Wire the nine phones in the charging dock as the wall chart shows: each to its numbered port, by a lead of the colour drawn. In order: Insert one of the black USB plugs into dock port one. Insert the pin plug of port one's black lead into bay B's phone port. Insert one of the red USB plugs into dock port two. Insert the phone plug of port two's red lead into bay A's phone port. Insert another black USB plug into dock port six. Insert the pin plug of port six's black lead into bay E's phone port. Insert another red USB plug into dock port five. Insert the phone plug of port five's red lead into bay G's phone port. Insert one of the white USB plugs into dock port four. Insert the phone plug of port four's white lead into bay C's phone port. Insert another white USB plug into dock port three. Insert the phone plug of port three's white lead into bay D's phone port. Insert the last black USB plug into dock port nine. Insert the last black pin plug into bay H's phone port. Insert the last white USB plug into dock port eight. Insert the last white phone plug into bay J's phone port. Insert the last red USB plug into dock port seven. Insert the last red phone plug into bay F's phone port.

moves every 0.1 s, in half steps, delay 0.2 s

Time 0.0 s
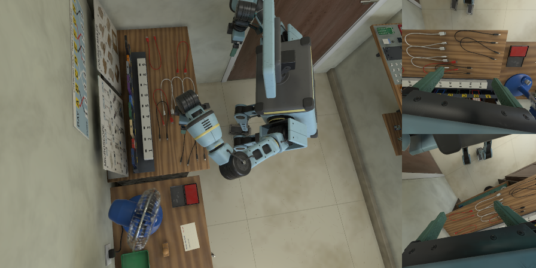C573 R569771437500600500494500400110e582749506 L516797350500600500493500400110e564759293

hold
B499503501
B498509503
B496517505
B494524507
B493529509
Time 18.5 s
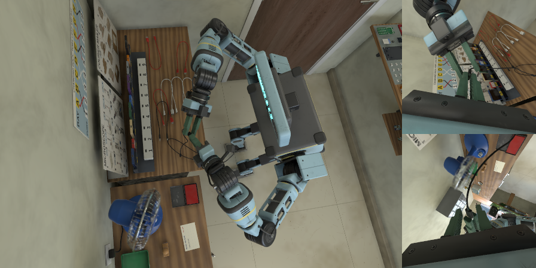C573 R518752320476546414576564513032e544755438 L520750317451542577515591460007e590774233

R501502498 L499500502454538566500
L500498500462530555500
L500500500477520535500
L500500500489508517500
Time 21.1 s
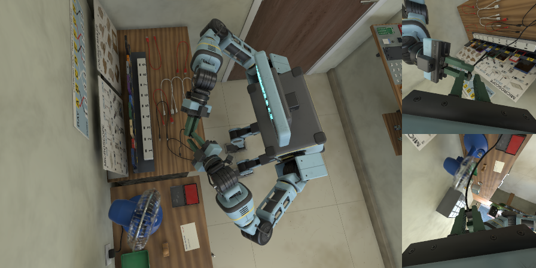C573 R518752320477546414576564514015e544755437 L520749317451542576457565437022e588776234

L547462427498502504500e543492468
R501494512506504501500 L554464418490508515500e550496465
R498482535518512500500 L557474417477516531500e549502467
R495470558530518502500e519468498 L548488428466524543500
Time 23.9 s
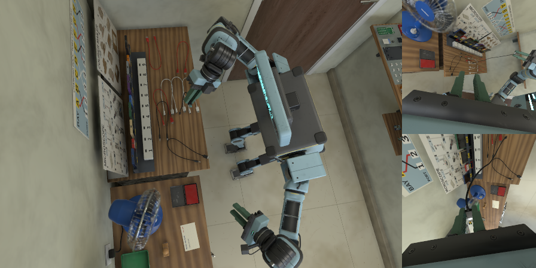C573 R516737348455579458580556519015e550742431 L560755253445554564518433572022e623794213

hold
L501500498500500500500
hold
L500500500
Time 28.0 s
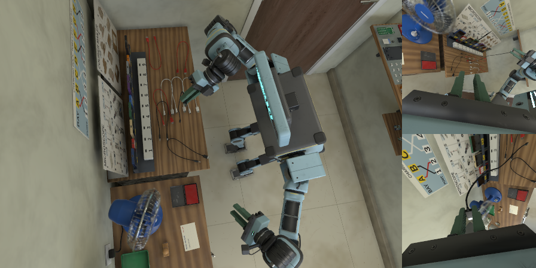C573 R511742352428557461561579503015e548751442 L560754253445554564519433572022e624794213

R473558517543488543500
R474572507557486534500e499514515
R477586497558486528500
R479590489556486522500 L500500500
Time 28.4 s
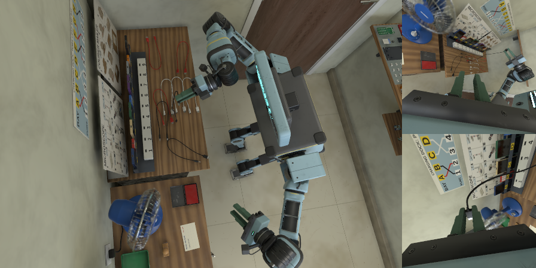C573 R505753356413536465530593520015e547757448 L560755253445554564519433572022e624794213

R481592484553486519500
R484592474552484518500
R486592466550482517500e484510467
R490576463545482517500
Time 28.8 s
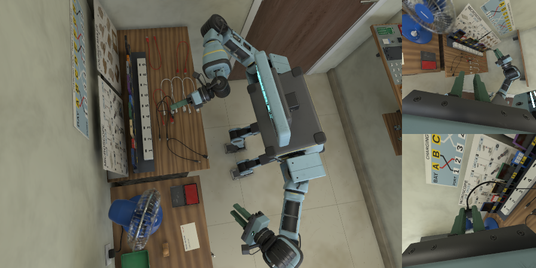C573 R500773353411535471512580559015e544761445 L560755253445554564519433572022e624794213

R494558463543482518500
R496550464538484518500
R496550464535484516500
R496550464531486514500
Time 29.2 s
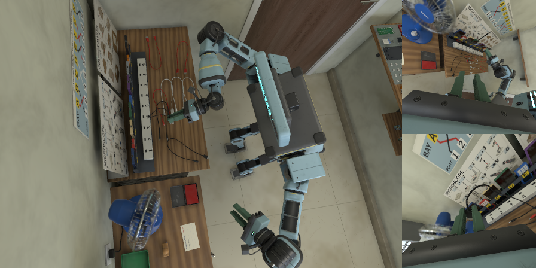C573 R498788345411534471494556583015e541762437 L560755253445554564519433572022e623794213

R496550464530488511500
R498550465527488509500e494500456
R498550465525490508500e494502456
R498548465521492507500
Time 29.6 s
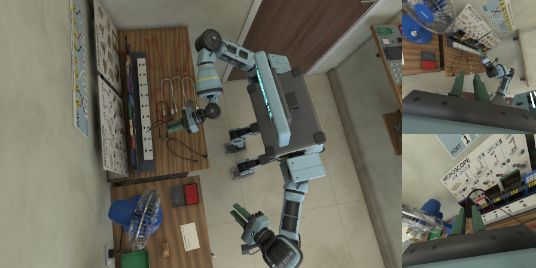C573 R497799337410533470481533592015e538763427 L560755253445554564519433572022e623794213

R493552465520492506500
R479560467519496503500
R462566469518504500500
R445568476516510499500
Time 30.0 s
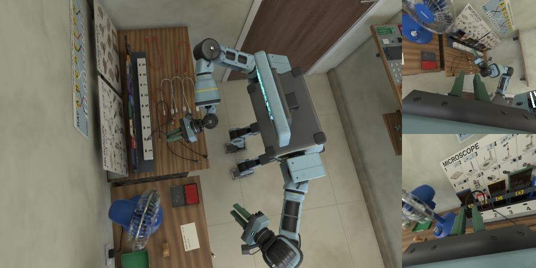C573 R495810330411534469474517595015e536767417 L560755253445554564519433572022e623794213

R431564485515514501500
R426560491514516503500e498536447
R428556496513516505500e501536446
R435552495508510502500
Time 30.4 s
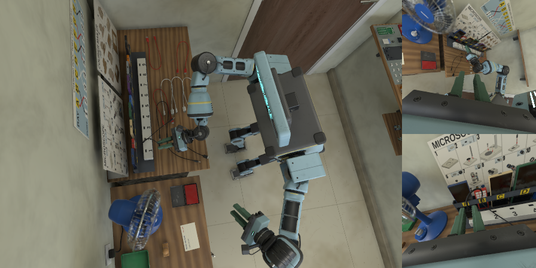C573 R482824325409537481482505598015e535775405 L560755253445554564519433572022e623794213

R445552494
R463550497
R483540498
R494524499
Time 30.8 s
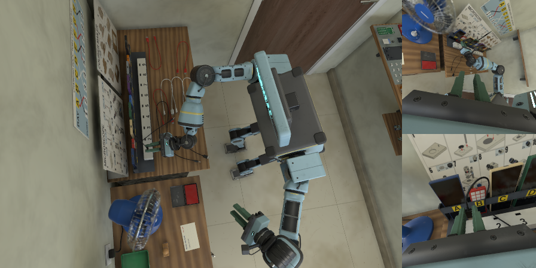C573 R469836324408536489488500599015e534784399 L560755253445554564519433572022e624794213

hold
hold
hold
hold
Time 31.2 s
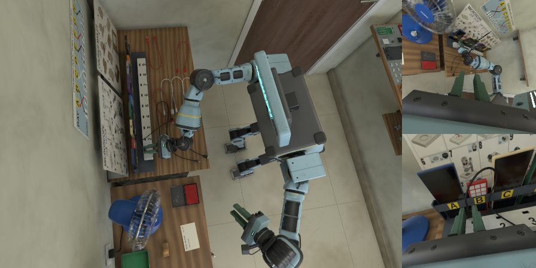C573 R468840324408536488488500599015e534786398 L560755253445554564519433572022e624794213

hold
hold
hold
R502506505501500503500
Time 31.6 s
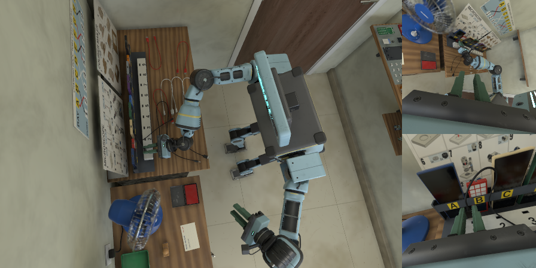C573 R468840324408536488488500599015e534786398 L560755253445554564519433572022e624794213

R502512510500500504500
R501514507
R499510502
hold
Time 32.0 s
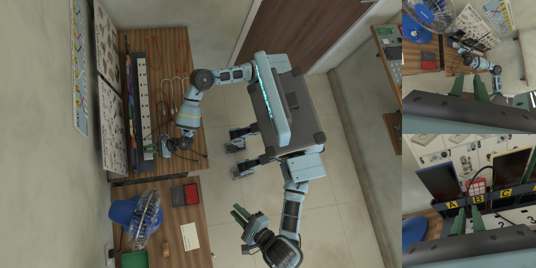C573 R468842325407535488488500599015e534788399 L560755253445554564519433572022e624794213

hold
hold
hold
R500502500
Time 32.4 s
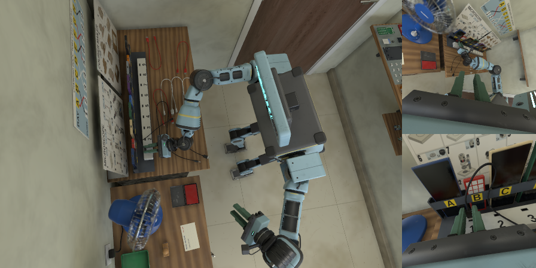C573 R468843325407535488488500599015e534788398 L560755253445554564519433572022e624794213

R500506500
R500510500
R500510500
R500512500
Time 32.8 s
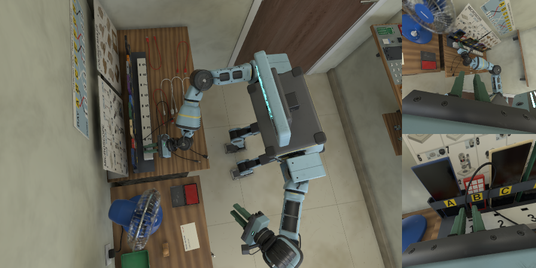C573 R468843325407535488488500599015e534789398 L560755253445554564519433572022e624794213

R500514500
hold
hold
hold
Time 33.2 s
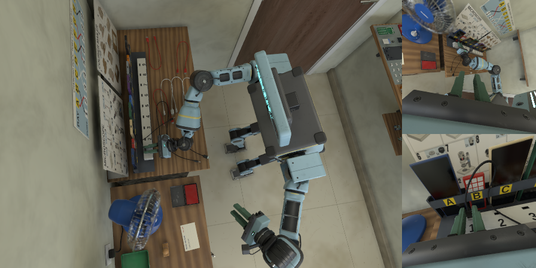C573 R468844325406534488488500599015e534790398 L560754253445554564519433572022e624794213

R500516500
R500522500
R500526500
R500528500
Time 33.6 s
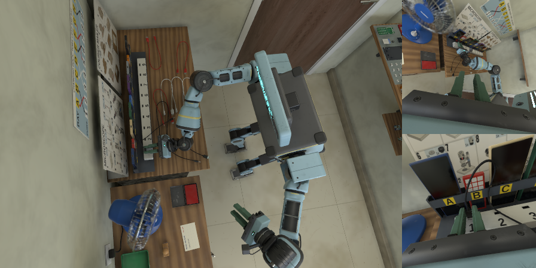C573 R468845325406533488488500599015e534790398 L561754253445554564519433572022e624794213

R500522500
hold
R500516500
R500512500
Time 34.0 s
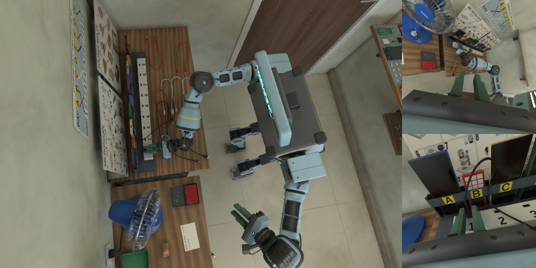C573 R468846325406532489488500599015e534791398 L561754253445554564519433572022e624794213

R500508500
R500504500
hold
hold
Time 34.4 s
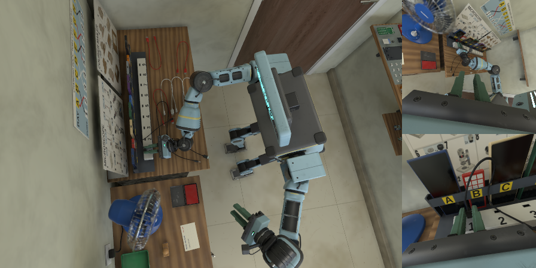C573 R468846325407534489488500599015e534791398 L560755253445554564519433572022e624794213

R500504500501498498512
hold
hold
hold
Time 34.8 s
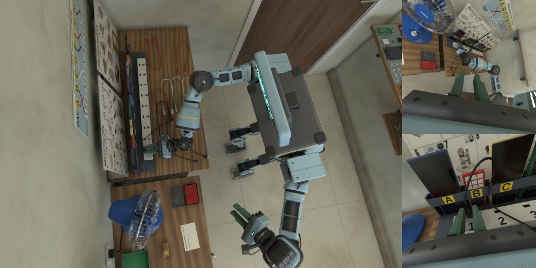C573 R468846325407534488487500599027e534791398 L560755253445554564519433572022e624794213

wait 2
R512494502
R533486506e499480506
R554478517505504494500e500462513
R571472532516508481500e502446514
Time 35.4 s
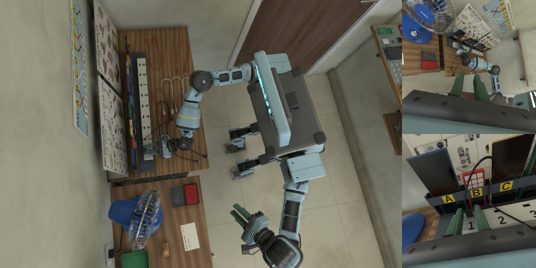C573 R470845325407535488487500599027e534789399 L560755253445554564519433572022e624794213

R563472548527512469500
R541476560539516459500
R525482565545518451500
R520484565546520450500
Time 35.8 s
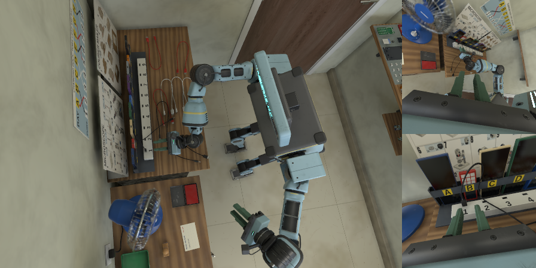C573 R483840333413550500492487599027e535777403 L560754253445554564519433572022e624794213

R520482565542516445500
R522480566536506440500
R525478565524496436500
R524480558510488433500
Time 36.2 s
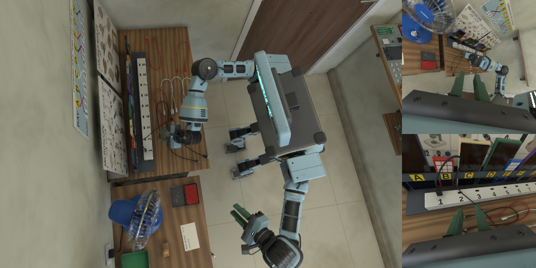C573 R488836347440575528492460591027e536771405 L560755253445554564519433572022e624794213

R522482552497482433500
R523482548489478434500
R523486546488476435500e497512546
R523492546489476438500
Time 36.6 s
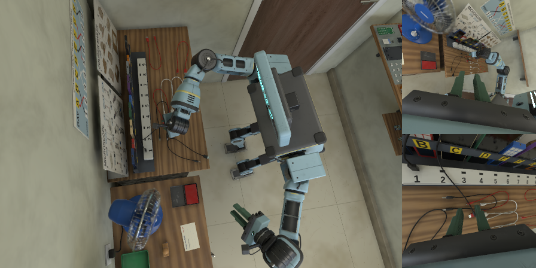C573 R494832359479594527463467587027e534772417 L560755253445554564519433572022e624794213

R522514541491480448500
R518546530493486462500
R513570518496494478500
R507572508498498490500
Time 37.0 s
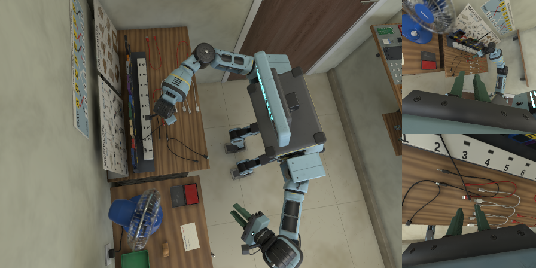C573 R499833368515597518441495581027e533779423 L560754253445554564519433572022e624794213

R504564505e496528503
R503552504e497518501
R501536503
hold
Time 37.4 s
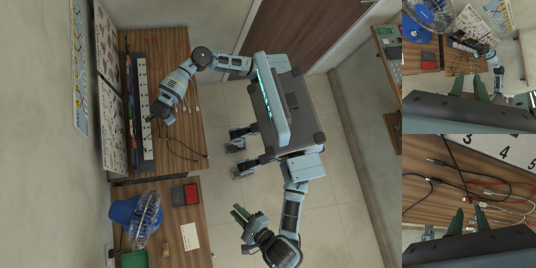C573 R500847370522596517439500580027e532786423 L560754253445554564519433572022e624794213

R498502499
hold
hold
R500506500494496508500
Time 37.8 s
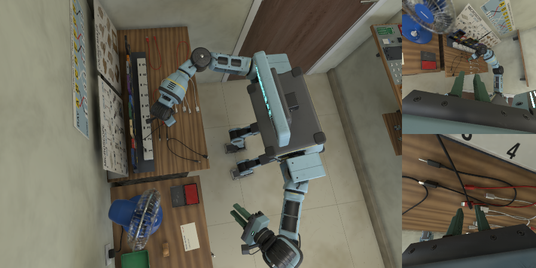C573 R500850370522596517440500580027e532787424 L560754253445554564519433572022e623794213

R501514503488494514500
R500518504485494517500
R498518504485496517500
R499522502490498511500
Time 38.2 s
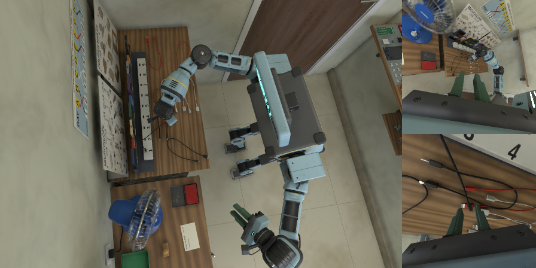C573 R500853370513599510437500578027e533787430 L560754253445554564519433572022e623794213

R501526503495498504500
R502520501499498502500
R500508500
hold
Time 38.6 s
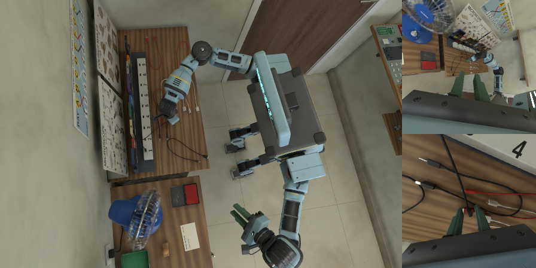C573 R500857371507600506436500577027e534789434 L560755253445554564519433572022e623794213

hold
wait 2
R500498500500500500473
hold
hold
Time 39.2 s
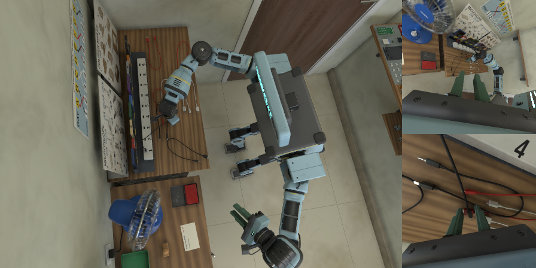C573 R500857371507600506436500577021e534789434 L560755253445554564519433572022e623794213

hold
hold
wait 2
R500476500
R497448496501502503500e504468502
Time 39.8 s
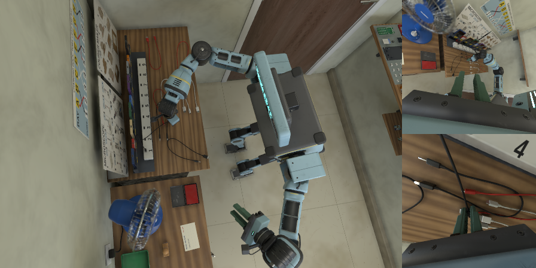C573 R500857371507600506436500577008e534789434 L560755253445554564519433572022e623794213

R489422486500508513500e504454497
R480412474498512526500e505448494
R467420460497520541500e506448485
R455432447496528555500e505448469
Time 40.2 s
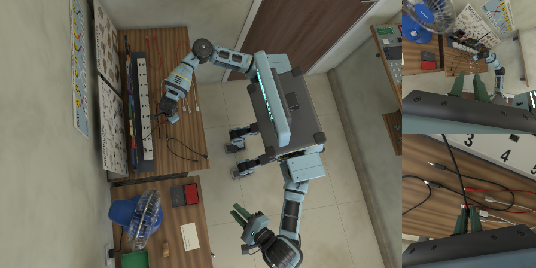C573 R499845369501600506439496579008e534781434 L560755253445554564519433572022e623794213

R450442440496530561500
R449442438493528562500
R447440437486524562500
R448438435477518562500
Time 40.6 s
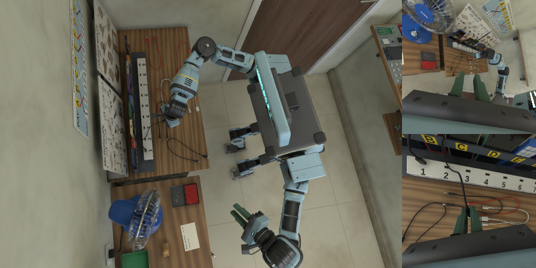C573 R489830358463592507461477589008e535771425 L560755253445554564519433572022e624794213

R450436431469512560500
R452436432465506559500e503490472
R450436431462502559500
R449444433462500555500
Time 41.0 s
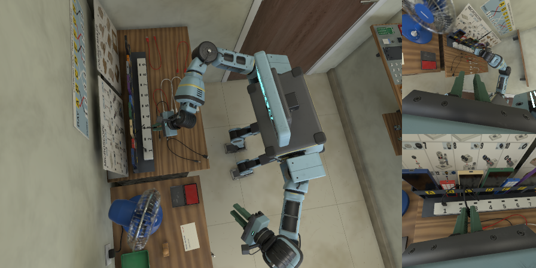C573 R478817344427568500483482597008e536768417 L560755253445554564519433572022e623794213

R436476449473498540500
R425512466485498524500
R429538481494500511500
R444548491498500504500
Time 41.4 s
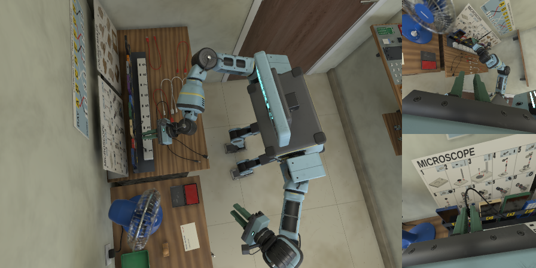C573 R465808332408538489487498599008e534774410 L560755253445554564519433572022e623794213

R465548498
R484544501e498520490
R495526502
hold
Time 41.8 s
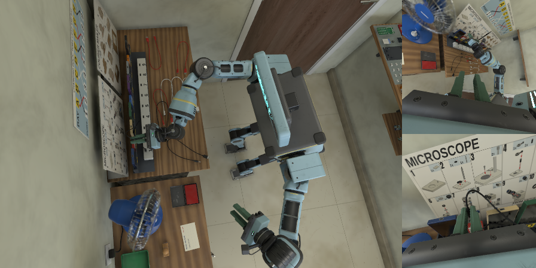C573 R455817330407534488487500599008e533781406 L560755253445554564519433572022e623794213

hold
hold
hold
hold
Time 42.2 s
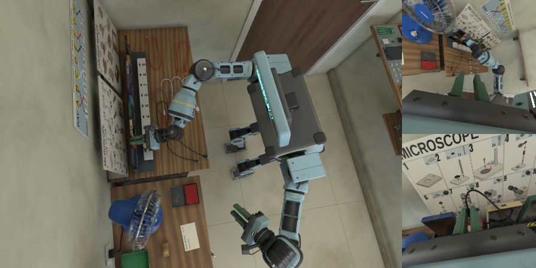C573 R455820330407535488487500599008e533781406 L560755253445554564519433572022e624794213

R499508502499502502500
R498514504
R499516502
R498510499
R500510500
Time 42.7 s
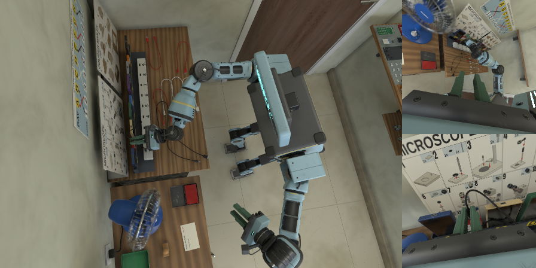C573 R454822330407534488488500599008e533783406 L560755253445554564519433572022e624794213

R500512500
R500514500
R500514500
R500512500
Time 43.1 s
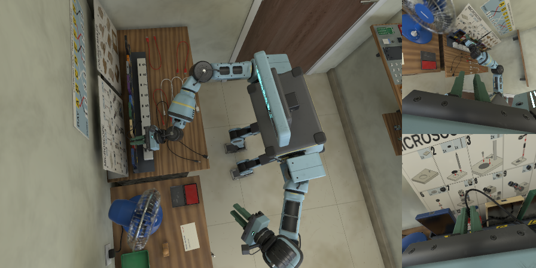C573 R454824330406533488488500599008e533784405 L560754253445554564519433572022e624794213

hold
hold
hold
R500514500
R500524500
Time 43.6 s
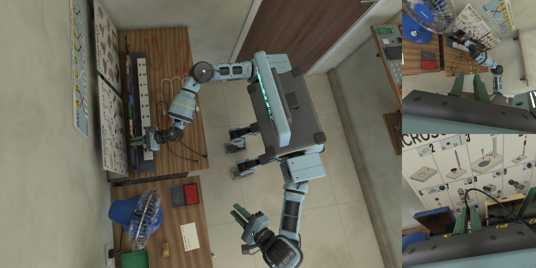C573 R454825330406533488488500599008e533785405 L560755253445554564519433572022e624794213

R500532500
R500540500
R500536500
hold
